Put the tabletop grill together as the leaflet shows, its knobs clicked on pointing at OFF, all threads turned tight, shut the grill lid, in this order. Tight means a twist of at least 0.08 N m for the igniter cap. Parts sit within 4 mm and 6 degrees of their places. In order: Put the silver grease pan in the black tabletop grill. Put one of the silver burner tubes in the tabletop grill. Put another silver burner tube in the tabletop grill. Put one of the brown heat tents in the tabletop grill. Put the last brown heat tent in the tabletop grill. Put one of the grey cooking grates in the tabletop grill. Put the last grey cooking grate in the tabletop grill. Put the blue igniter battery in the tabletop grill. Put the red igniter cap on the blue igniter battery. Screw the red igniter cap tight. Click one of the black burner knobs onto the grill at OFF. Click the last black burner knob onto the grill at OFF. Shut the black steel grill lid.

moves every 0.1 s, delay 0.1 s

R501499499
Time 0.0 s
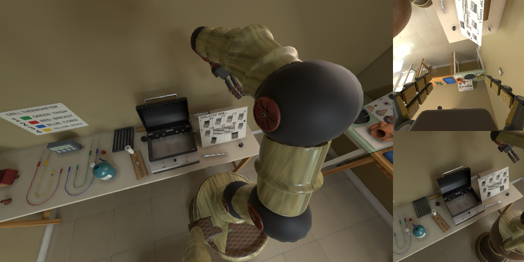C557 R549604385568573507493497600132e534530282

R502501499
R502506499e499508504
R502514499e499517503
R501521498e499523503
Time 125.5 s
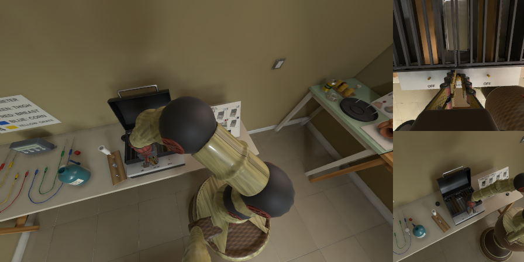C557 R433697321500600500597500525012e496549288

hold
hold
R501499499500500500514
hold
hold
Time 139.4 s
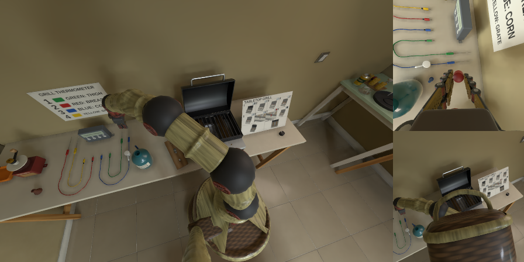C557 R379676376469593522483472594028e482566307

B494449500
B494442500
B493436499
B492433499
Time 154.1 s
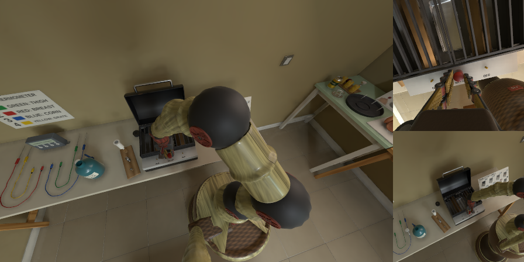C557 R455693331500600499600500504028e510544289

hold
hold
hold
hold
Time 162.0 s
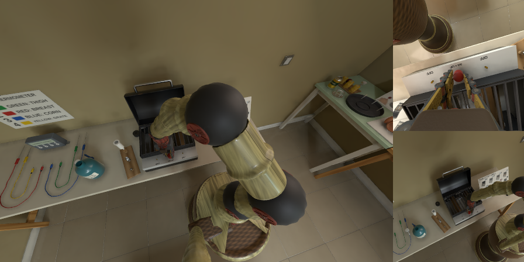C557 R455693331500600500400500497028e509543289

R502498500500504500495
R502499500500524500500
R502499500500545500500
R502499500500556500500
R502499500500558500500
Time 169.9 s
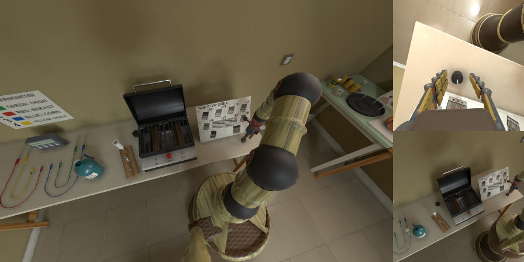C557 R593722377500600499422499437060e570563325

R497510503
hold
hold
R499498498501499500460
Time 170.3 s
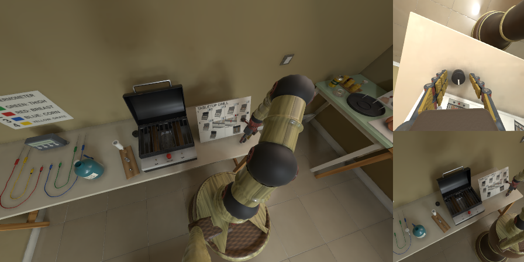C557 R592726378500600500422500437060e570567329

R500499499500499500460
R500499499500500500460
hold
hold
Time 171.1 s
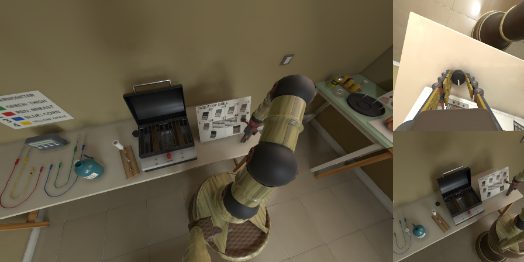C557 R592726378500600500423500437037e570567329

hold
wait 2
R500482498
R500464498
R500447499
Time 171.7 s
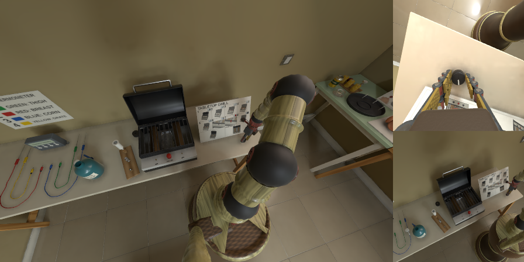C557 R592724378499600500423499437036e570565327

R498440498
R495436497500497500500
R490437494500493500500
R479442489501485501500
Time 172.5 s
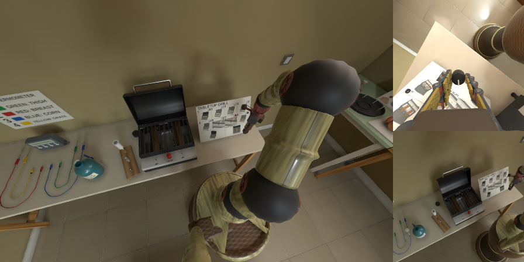C557 R582683373500600503440502420036e553539298

R447495473503465500500
R447498474503464500500
R447498474503464500500
R447498475503464499500
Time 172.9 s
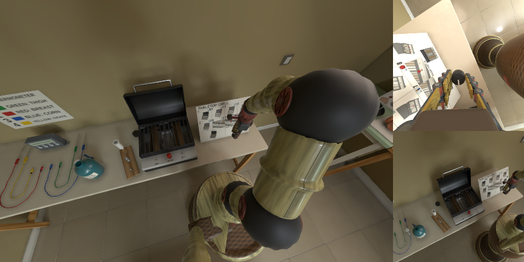C557 R558679361498600508493508401036e544535284

R447498475503464499500
R447498477502465499500
R447499478502465498500
R447499480502464498500
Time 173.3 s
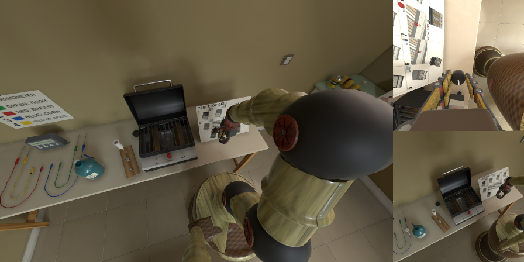C557 R537678351497599511543511410036e540533272

R446499480501464498500
R446499481500464498500
R445498483499464498500
R445498485498464498500
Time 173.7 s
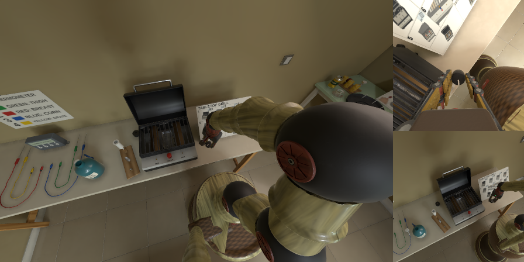C557 R514678343498599511582508443036e538533268

R445499487497464498500
R445500490496465498500
R445501492495466498500
R452507495495470499500
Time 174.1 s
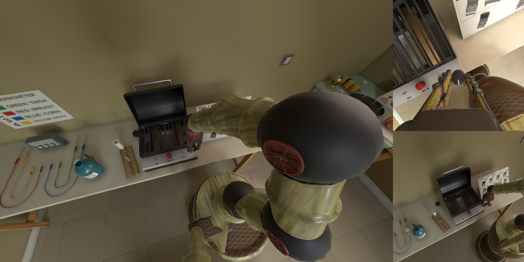C557 R491678337499600507599502490036e533533274

R462515497495476500500
R479521498496485500500
R492521498
R500513498
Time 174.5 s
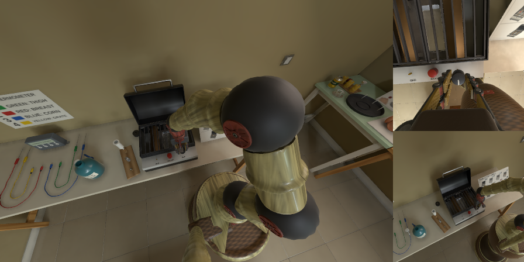C557 R476684336501600500597499524036e522536284

hold
hold
hold
hold
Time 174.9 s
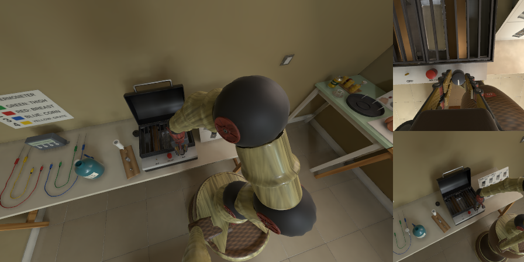C557 R475688335500600500597500525036e520538286

hold
R502499500
R503499500
hold
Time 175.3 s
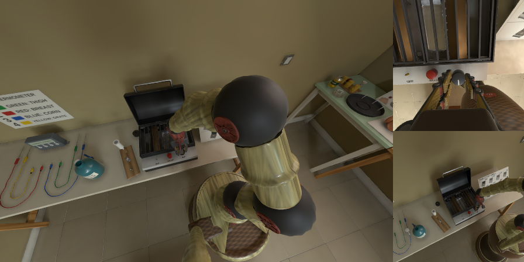C557 R475688335500600500597500525036e520538286

R501498500
hold
hold
R501500500
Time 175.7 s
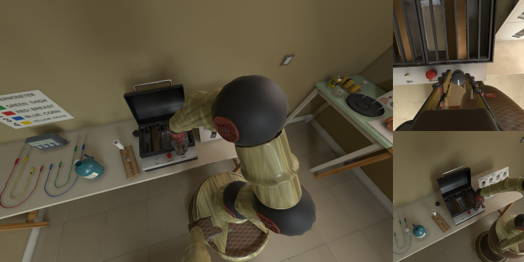C557 R475688336500600500597500525036e520538286

R501501501
R501503502
R500503502
R500503501
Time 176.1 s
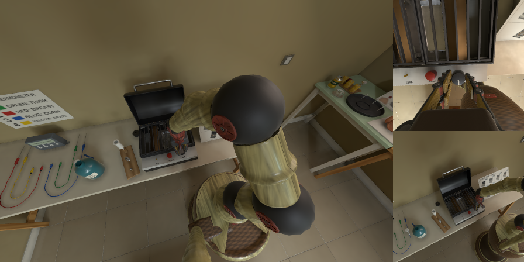C557 R475689336500600500597500525036e519538287

R501503500
R502504500
R502504500
R501504499
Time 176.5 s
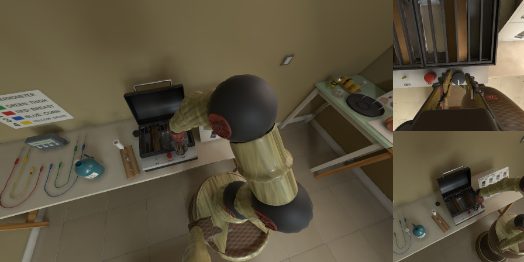C557 R475691337500600500597500525036e518539289

R501505499
R501505500
R501505500
hold
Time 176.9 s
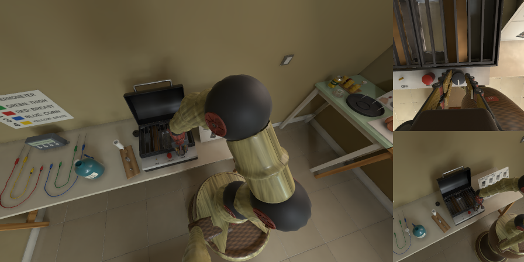C557 R475694337500600500597500525036e517540291

R501498499
hold
R501499500
hold
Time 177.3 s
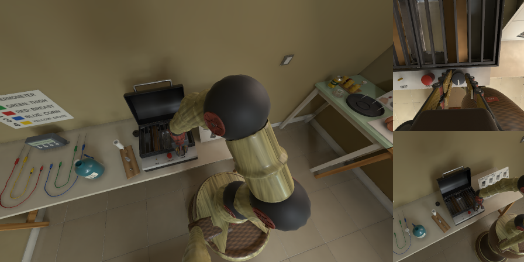C557 R475694337500600500597500525036e516541291

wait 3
R500501500
R500504500
R500506500
R500507500
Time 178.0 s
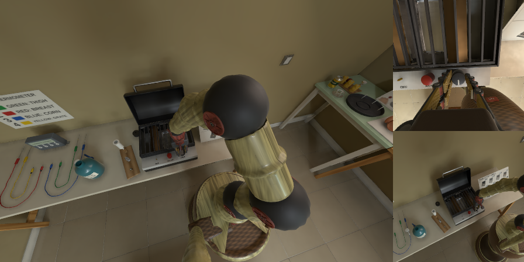C557 R475695337501600500597500525036e516541292

R500507500
R500506500
R500503500
R500500500
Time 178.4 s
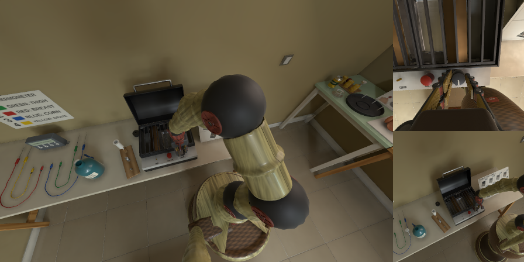C557 R474695338501600500597499525036e515541293

R500498500
R500496500
hold
hold
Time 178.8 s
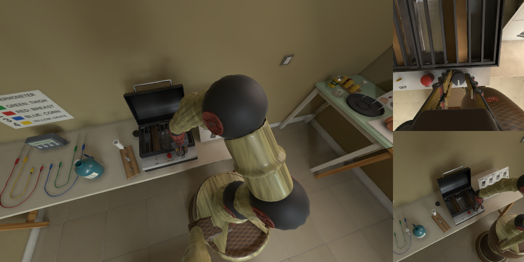C557 R475695337501600500597499525036e516541291

hold
R500497500501500501514
hold
R500498500
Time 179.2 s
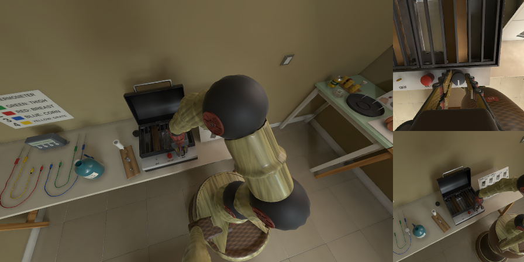C557 R475695337501600500597499525036e516541291

hold
hold
hold
hold
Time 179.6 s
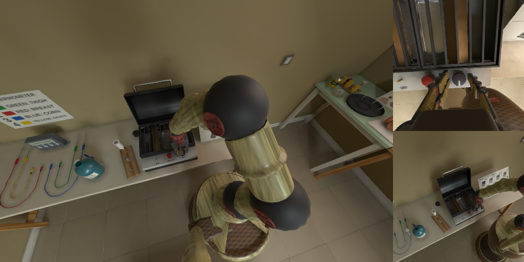C557 R475695337500600501597499525050e516541291

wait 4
R502498499
hold
hold
hold
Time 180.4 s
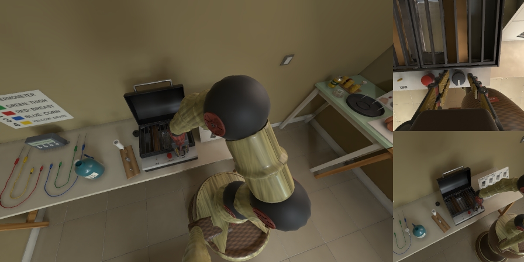C557 R475695337500600501597500525050e517541291

R502483499500499500504
R502466502501498500500
R505452511504492502500
R509450521507484504500
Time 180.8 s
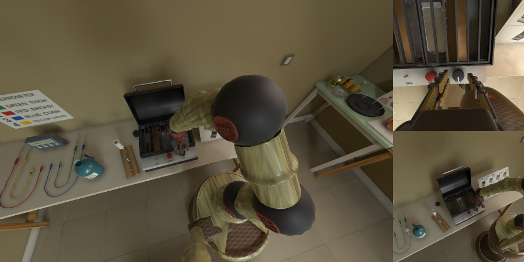C557 R476686337500600502596500528050e520538286

R512453533511476504500
R514460541513471503500
R515463546514469501500
R517463547514468499500
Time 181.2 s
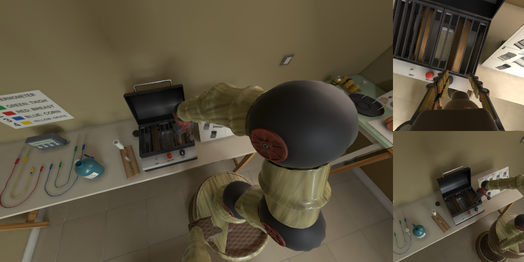C557 R480668352491598516580498560054e531532277

R518463548513468497500
R519467549510468495500
R515477550504470496500
R510487551498472499500
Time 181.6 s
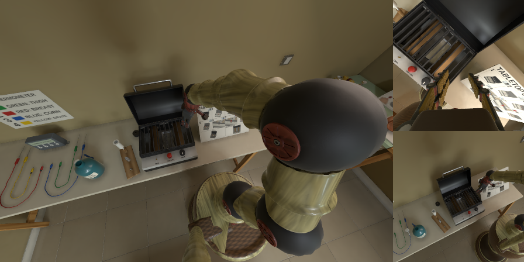C557 R486654373485596525544484588054e534531275

R506496554495472504500
R504500557493471508500
R503503556493472511500
R501504552494475512500
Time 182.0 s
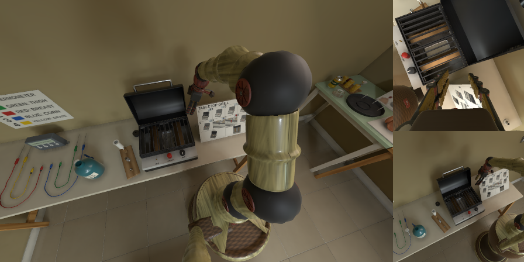C557 R488653395471596506506495600054e531535297

R500505547494478513500
R499506543495480514500
R499508540496482515500
R498515538496483515500
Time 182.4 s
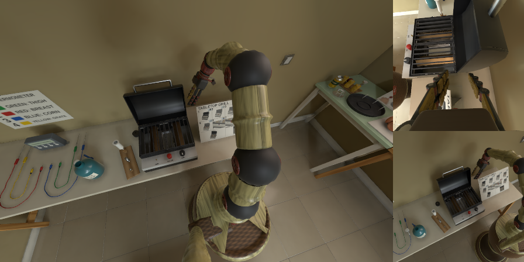C557 R488656415455588486474503597054e532549326

R498528535496485514500
R498542530497488512500
R498553521499492509500
R498558511500496506500
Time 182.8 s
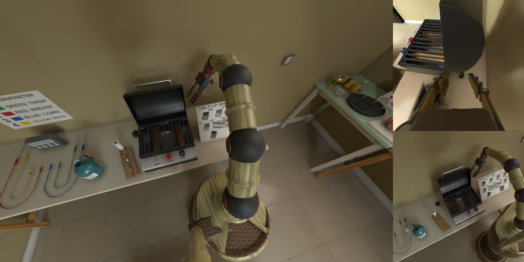C557 R487669429445578470454502589054e533572349

R498561502500499504500
R499560499
R499556498
R499549498
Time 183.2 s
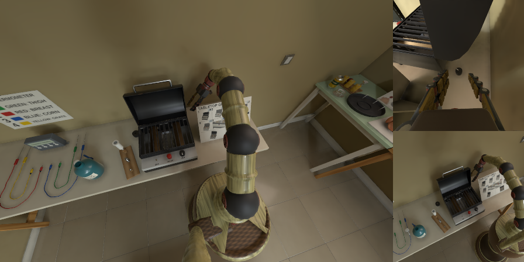C557 R487692431442575468451500587054e534590360

R499538498501500499500
R499525498
R499510498
hold
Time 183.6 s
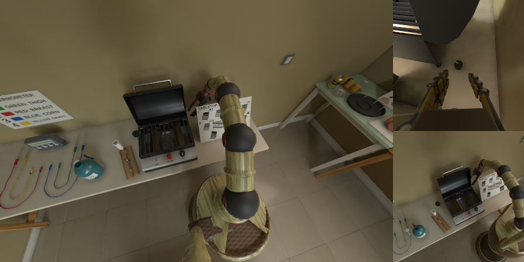C557 R486710431443575468451500587054e534601363

hold
hold
hold
hold
R499498499
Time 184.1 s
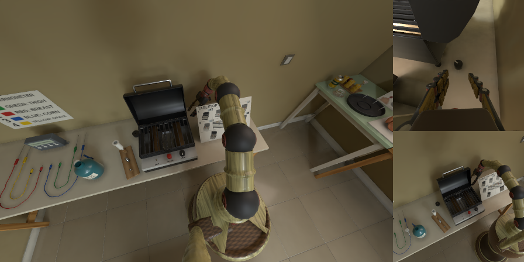C557 R486710431443576468452500587054e534601363

R498498498
hold
hold
hold
R492506494
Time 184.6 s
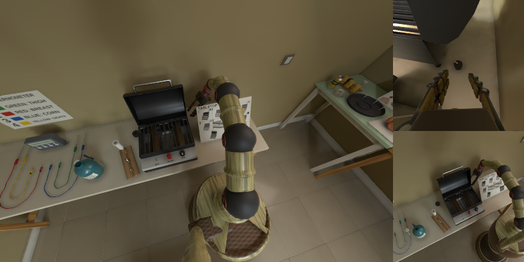C557 R486710431443576468452500587054e533601363

R483515489
R475522485
R474522484500501500500
R474521484
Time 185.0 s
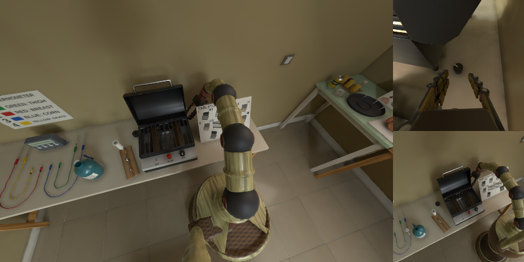C557 R480715428443576468451500587054e530602363

R476518486
R481514488
R487509492
R494504495
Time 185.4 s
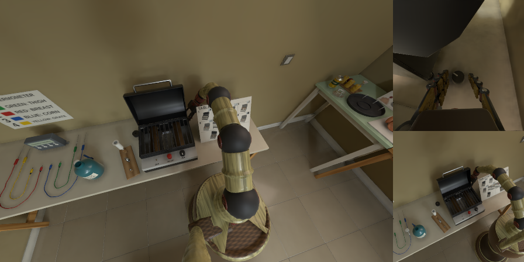C557 R470724422443576469452500588054e525605362

hold
hold
R501498499500500500460
R501498499500500500460
R500498499500500500460
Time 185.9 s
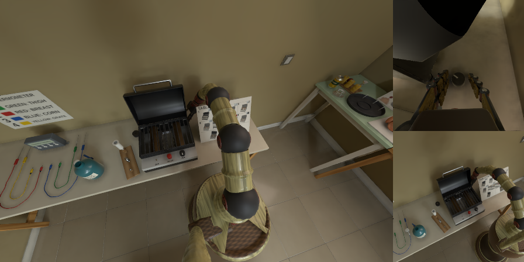C557 R468725421443576469452500588054e523606362

hold
R501499499500500500460
R501499499500500500460
R501498499500500500463
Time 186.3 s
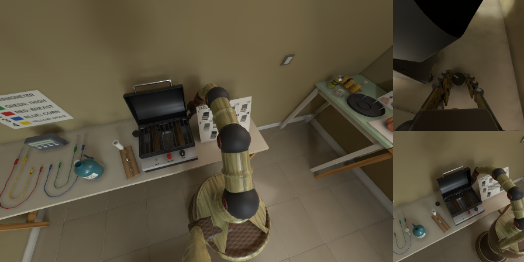C557 R468725421443576468452500588037e523606362

hold
hold
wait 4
R501498498
hold
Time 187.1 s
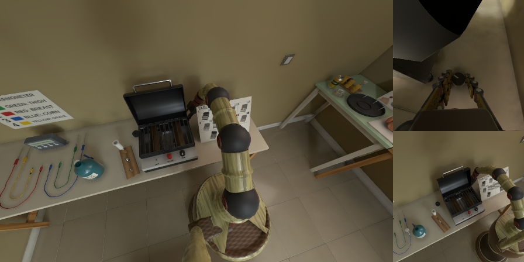C557 R469725421443576468452500588037e524606362

R501498499
hold
R502498500
R509497503
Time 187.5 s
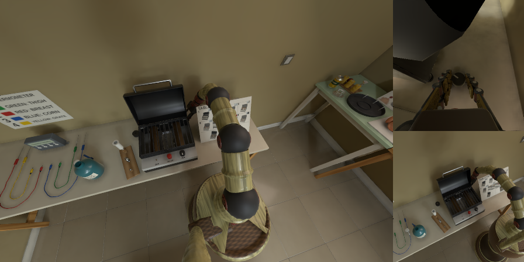C557 R469725421443576468452500588037e524606362

R517496507
R525496512
R529497514
R531498516
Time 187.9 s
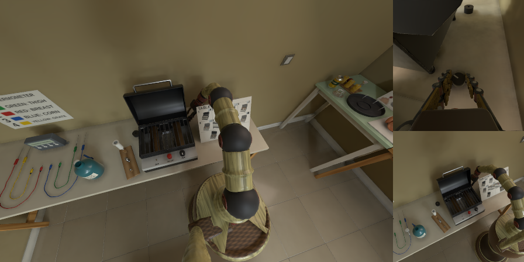C557 R476725425443576468452500588037e527607364

R531499515
R531498515
R530498515
R523499511
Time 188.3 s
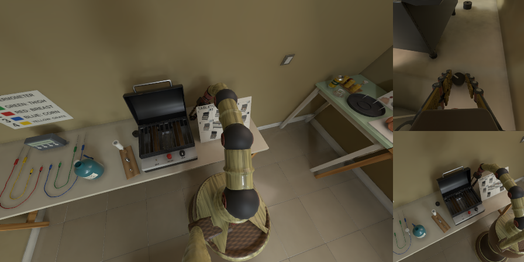C557 R489725432442575468452500588037e534612366

R516501507
R508500503
hold
R499498498
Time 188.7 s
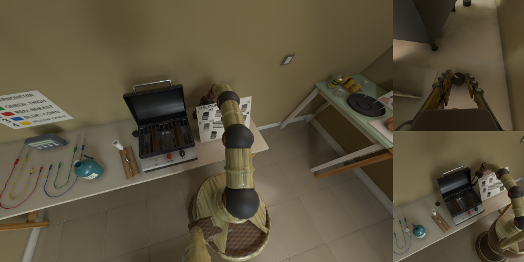C557 R495725435442575468452500588037e538616368

hold
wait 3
R499498498
hold
hold
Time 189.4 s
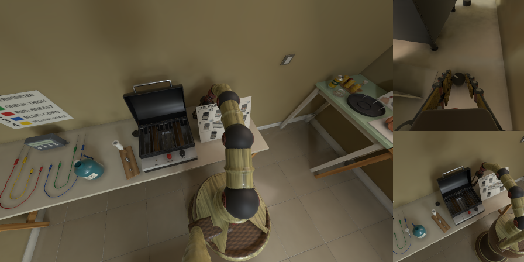C557 R495725435442575468452500588037e538616368

hold
R500498499500500500517
hold
hold
hold
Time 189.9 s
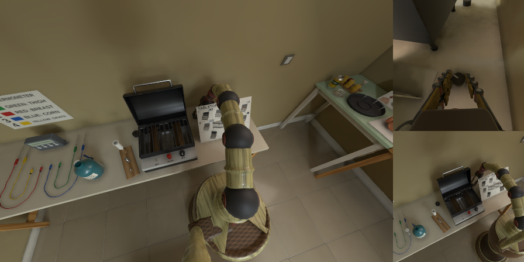C557 R495725436442575468452500588037e538616368

hold
hold
hold
hold
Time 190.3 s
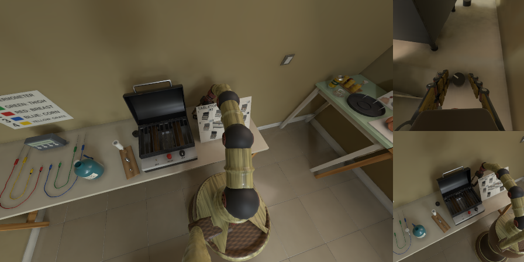C557 R495725436442575468452500588054e538616368

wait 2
R500481498500501500500
R500466498499503498500
R503459498496510493500
R505467496491517487500
R506478498488524483500
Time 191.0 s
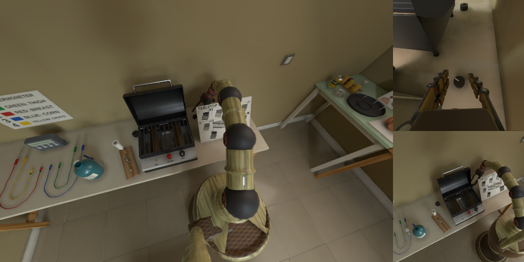C557 R495715435444577470458505591054e538606365

R506488500487527482500
R506494501487528482500
R505494501489529482500
R504493502490530482500
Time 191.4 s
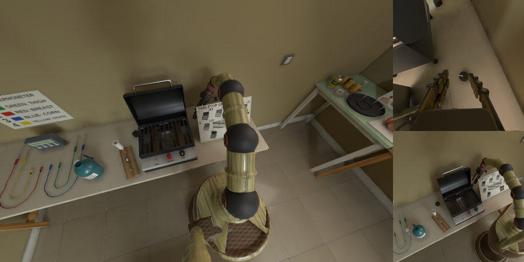C557 R498709436453585475498527596054e536596362

R503492503491531483500
R501493506493531484500
R499494507494531484500
R497496506495532484500
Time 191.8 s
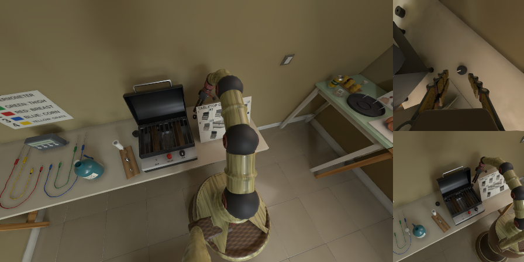C557 R500708437464591481541534585054e532589359

R496499503496533485500
R494503498497534486500
R494504495498534487506
R493506493500534487500
